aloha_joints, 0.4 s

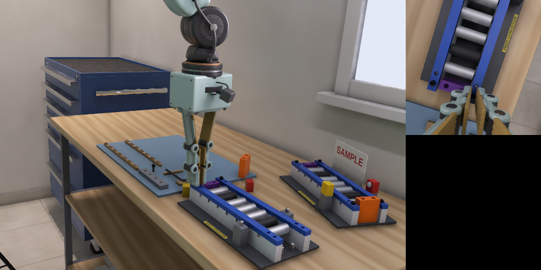R joints 13 62 81 -1 37 -112, 922 -217 77, 0 -1 -100, -99 -17 0, 8. Torso joints 264. Base. Camera 421 -951 429, 55 79 -27, 83 -56 6
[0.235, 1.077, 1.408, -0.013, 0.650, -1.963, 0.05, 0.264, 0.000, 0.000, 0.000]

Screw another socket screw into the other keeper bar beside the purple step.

[0.237, 1.081, 1.399, -0.001, 0.662, -1.305, 0.00, 0.264, 0.000, 0.000, 0.000]
